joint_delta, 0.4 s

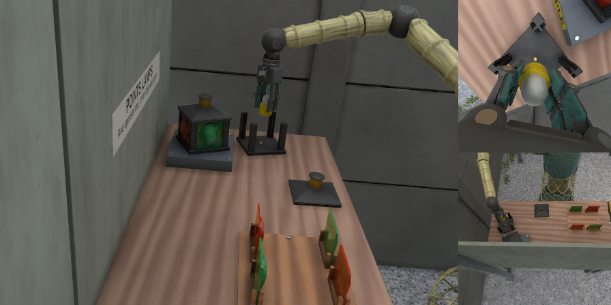R joints 131 52 41 89 -65 -78 -31, 789 -457 1021, 0 0 -100, 82 -58 0, 44. Torso joints 591. Base. Camera 718 1209 1572, 10 -90 -41, -99 -15 8

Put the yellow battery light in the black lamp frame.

R448504497511473554513491 B500500500
